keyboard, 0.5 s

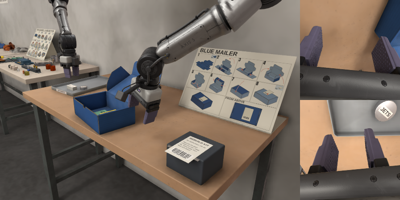R -423 301 1244, 0 100 0, 49 0 87, 44. L -29 289 700, -19 95 26, -57 -32 75, 80. Base. Camera 409, 0 34 94, 100 0 0

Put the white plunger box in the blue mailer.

R> a50 f7 w77 e13
